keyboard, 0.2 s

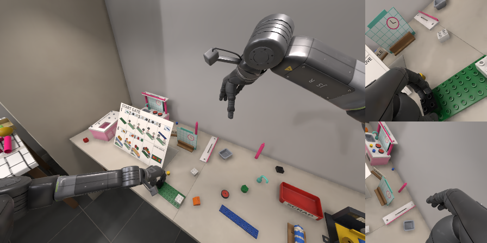R 150 226 392, 0 100 0, 4 0 100, 96, tips 15 -12 123, 21 106 124, 4 106 125, -13 107 122, -28 104 102. L -122 658 346, 3 100 0, -56 1 -83, 33, tips 15 -22 124, 24 -70 125, 7 -70 125, -11 -42 57, -22 -41 52. Base. Camera 1484, 0 60 80, 100 0 0

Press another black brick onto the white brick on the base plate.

L> z15 thumb 0 3 0 index 0 -4 0 middle 0 -4 0 ring 0 3 5 little 0 0 3
